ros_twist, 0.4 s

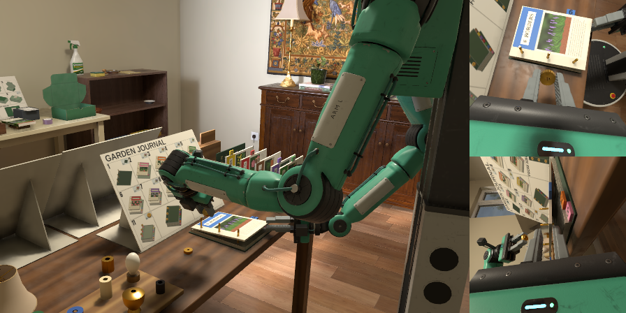R 344 -46 40, 98 21 -6, -4 -13 -99, 17. L 501 104 125, -14 -61 -78, -97 23 -1, 24. Base. Camera 131 1123 612, 26 -92 -29, -96 -28 3

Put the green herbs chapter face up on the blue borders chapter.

right_twist: {linear: {x: -0.050, y: -0.056, z: 0.173}, angular: {x: -0.32, y: -0.18, z: 0.31}}
right_gripper: {position: 0.017}
left_twist: {linear: {x: 0.000, y: 0.000, z: 0.000}, angular: {x: 0.00, y: 0.00, z: 0.00}}
left_gripper: {position: 0.001}
cmd_vel: {linear: {x: 0.000, y: 0.000}, angular: {z: 0.000}}
